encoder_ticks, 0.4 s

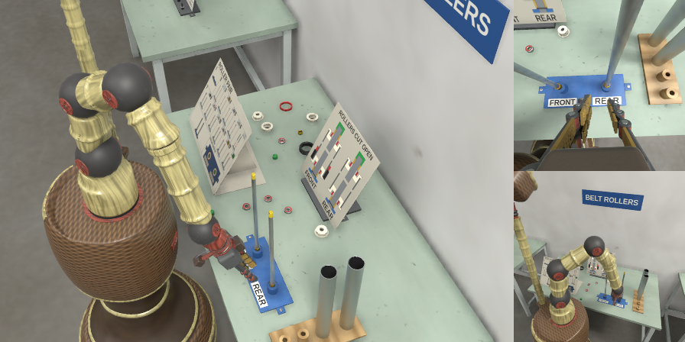R joints 29 4 44 112 75 21 -129, 473 -135 110, 36 19 -91, 48 -88 0, 33. Torso joints 169. Base. Camera 691 -1049 1539, -13 67 -73, 99 16 -3
2375,2097,2548,3325,2897,2284,585,33,169,0,0,2048

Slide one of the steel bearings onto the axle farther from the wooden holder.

2260,2064,2400,3514,2764,2222,786,48,169,0,0,2048
